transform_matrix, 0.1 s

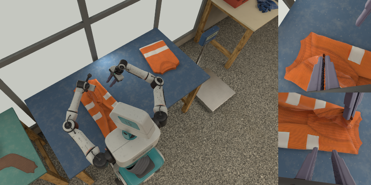R 587 -151 146, 18 44 -88, 98 2 21, 36. L 646 -17 142, 31 -35 -88, -82 -57 -7, 4. Base. Camera -298 249 1684, 38 -31 -87, -60 -80 3
right matrix: -0.107 0.977 0.182 0.587 0.896 0.016 0.444 -0.151 0.431 0.210 -0.877 0.146; gripper: 0.036
left matrix: 0.477 -0.821 0.315 0.646 -0.745 -0.567 -0.351 -0.017 0.467 -0.067 -0.882 0.142; gripper: 0.004
base: 0.000 0.000 0.000

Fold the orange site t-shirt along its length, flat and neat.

left matrix: 0.518 -0.787 0.335 0.644 -0.716 -0.613 -0.333 0.003 0.468 -0.067 -0.881 0.163; gripper: 0.006
